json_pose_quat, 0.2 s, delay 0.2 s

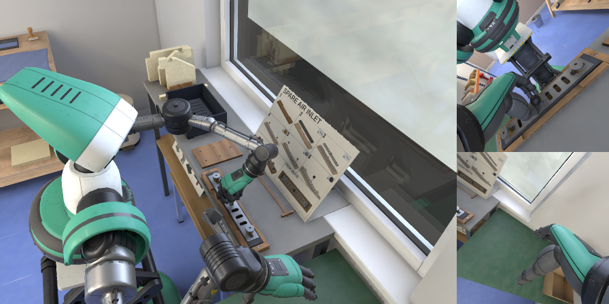R 329 -498 333, 0 0 -100, 100 0 0, 96, tips 15 -12 123, 21 106 124, 4 106 125, -13 107 122, -28 104 102. L 444 -36 62, 0 0 -100, 99 -16 0, 22, tips 15 -28 125, 24 -65 126, 6 -64 125, -10 -41 56, -22 -41 51. Base. Camera 122 -771 981, 29 69 -67, 92 -39 0
{"right": {"position": [0.329, -0.498, 0.333], "rotation": [0.000, -0.707, -0.707, 0.000], "gripper": 0.096, "thumb": [0.015, -0.012, 0.123], "index": [0.021, 0.106, 0.124], "middle": [0.004, 0.106, 0.125], "ring": [-0.013, 0.107, 0.122], "little": [-0.028, 0.104, 0.102]}, "left": {"position": [0.444, -0.036, 0.062], "rotation": [0.000, -0.763, -0.647, 0.001], "gripper": 0.022, "thumb": [0.015, -0.028, 0.125], "index": [0.024, -0.065, 0.126], "middle": [0.006, -0.064, 0.125], "ring": [-0.010, -0.041, 0.056], "little": [-0.022, -0.041, 0.051]}, "base": [0.000, 0.000, 0.000]}

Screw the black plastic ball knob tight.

{"right": {"position": [0.329, -0.497, 0.333]}, "left": {"position": [0.444, -0.035, 0.062], "rotation": [0.001, -0.481, -0.877, -0.002], "gripper": 0.031, "thumb": [0.015, -0.023, 0.124], "index": [0.024, -0.070, 0.126], "middle": [0.006, -0.069, 0.125], "ring": [-0.010, -0.041, 0.059], "little": [-0.021, -0.040, 0.054]}}
